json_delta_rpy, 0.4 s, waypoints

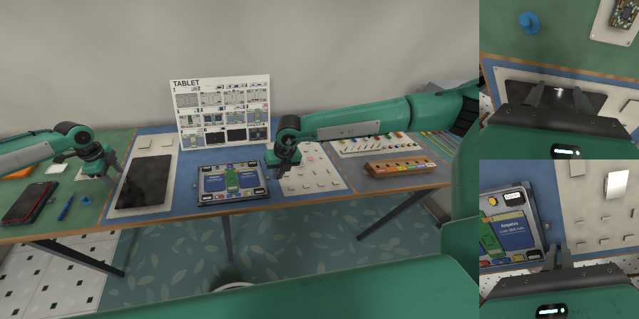R 507 -207 51, 1 0 -100, 0 -100 0, 10. L 599 391 32, 0 -8 -100, 100 -1 0, 60. Base. Camera 131 -11 575, 67 -10 -74, -14 -99 0

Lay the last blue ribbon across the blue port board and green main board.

{"right": {"position": {"x": -13.3, "y": 102.2, "z": -6.8}, "rotation": {"roll": 0.3, "pitch": 0.0, "yaw": 0.0}, "grip": 0.08}, "left": {"position": {"x": 0.1, "y": 0.2, "z": 0.1}}, "base": {"forward": 0.0, "left": 0.2, "turn_left": 0.0}}
